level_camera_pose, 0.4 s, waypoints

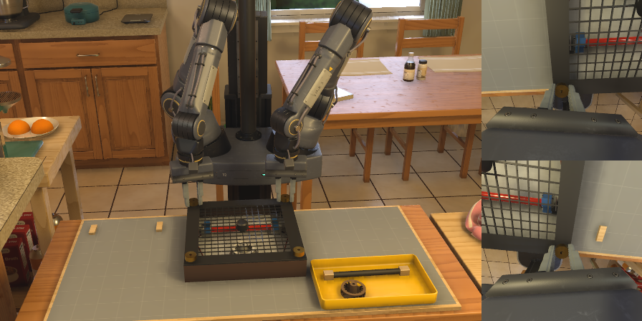R -145 764 1322, 0 100 0, -97 0 -25, 25. L 110 764 1337, 0 100 1, -100 0 8, 25. Base. Camera 1592, -1 44 90, 100 2 0
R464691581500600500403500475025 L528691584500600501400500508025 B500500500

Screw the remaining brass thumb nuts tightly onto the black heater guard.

R464691581500600500403500475038 L528691584500600501400500508038
